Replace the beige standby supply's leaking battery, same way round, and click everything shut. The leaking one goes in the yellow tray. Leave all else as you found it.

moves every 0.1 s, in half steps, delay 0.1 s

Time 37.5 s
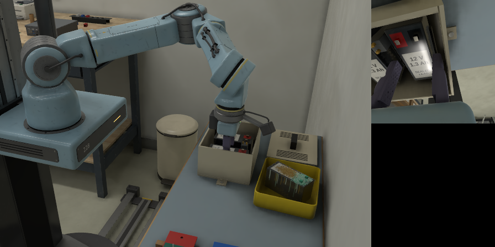C528 R528617441500600499471499404048e505560518

R504466551496500485500
R506476577493500479508
R509482590491500477500
R510486596491500475500
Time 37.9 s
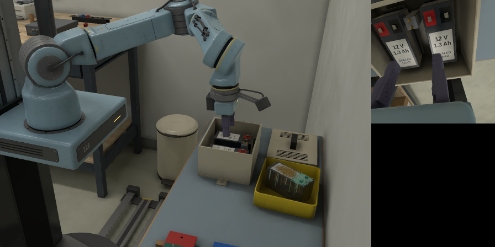C528 R529610453512599495471499404054e500556530

R510488600493500473500e441530605
R508494600493500473500e437546599
R508500598493502475500
R509514592493502477500
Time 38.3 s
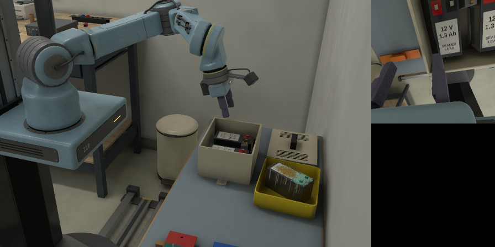C528 R530608474532594490470500404056e488562552

R506532579493500479500
R505542557494500483500
R502542529
R501532508
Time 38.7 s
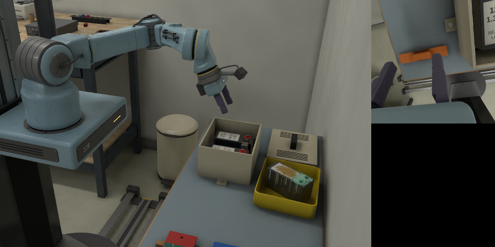C528 R531615490544588485470499405056e474579568

R500516500500498498500
hold
R500500500500500500500
hold
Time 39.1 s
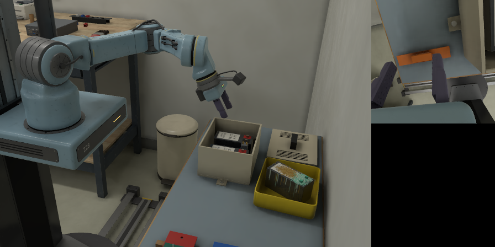C528 R531618490545588486470500404056e472584569

hold
R500514500
R502530502500498500492e498534498
R501544506
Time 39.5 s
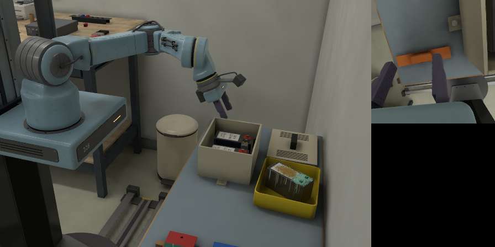C528 R531620490545588486470500405056e472584569

R501548506
R501538506
R501524506
R501512506
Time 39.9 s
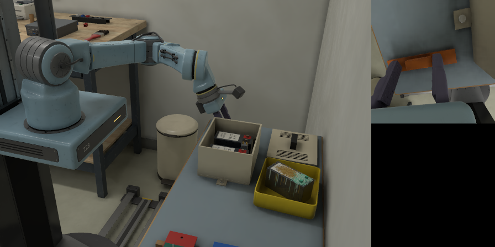C528 R532629492545588486471500404048e471594569

hold
hold
R500500500500498500460
R500500500500500500460
R500500500500500500460
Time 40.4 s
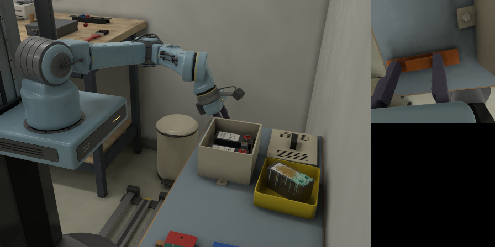C528 R532630492545588486471500404048e470595569

R500500500500500500460
hold
hold
R500498500
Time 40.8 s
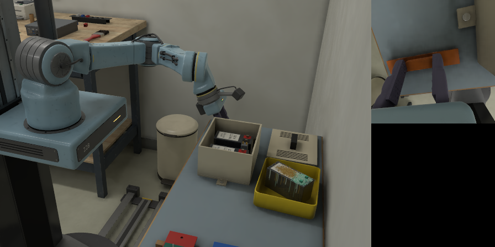C528 R532630492545588486471500404039e470595569

R500486500
R500472500
R500468500
R500470500e504478500
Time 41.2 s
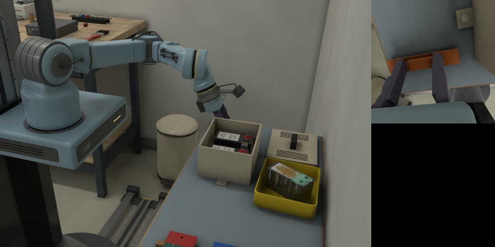C528 R532627492545588486471500404038e470592569

R500482500
hold
hold
hold
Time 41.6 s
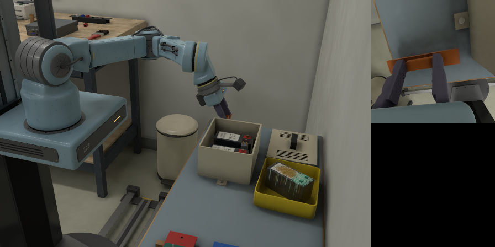C528 R532623492545588486471500404038e471589570

R500482498
R500460496
R501436488
R503424474500500498500
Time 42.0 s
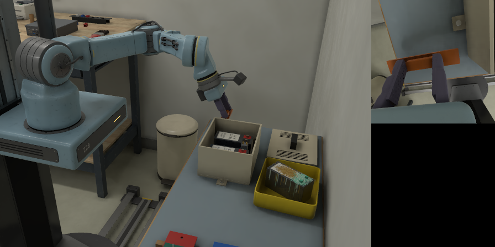C528 R532617491545588486471500404038e472585570

R508428449499500496500e539430465
R511442427499500496500e553444448
R515466413499500494500
R516486405497500492500
